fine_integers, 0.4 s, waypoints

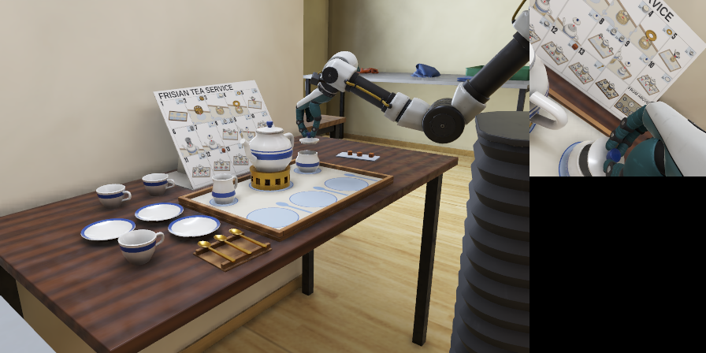R 604 -317 129, -1 0 -100, 94 -34 -1, 9, tips 15 31 124, 24 55 125, 6 56 125, -10 43 56, -22 42 51. Base. Camera 221 934 396, 37 -88 -30, -92 -38 -2
60444,-31687,12859,-25654,-18073,75,934,1541,3092,12403,2364,5485,12517,564,5568,12510,-1038,4312,5569,-2193,4190,5093,0,0,0

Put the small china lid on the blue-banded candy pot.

60650,-31328,12915,-25644,-18091,52,0,1630,4388,12015,2222,4916,12293,585,4859,12151,-1059,4276,5576,-2129,4111,5126,-11,-48,-4
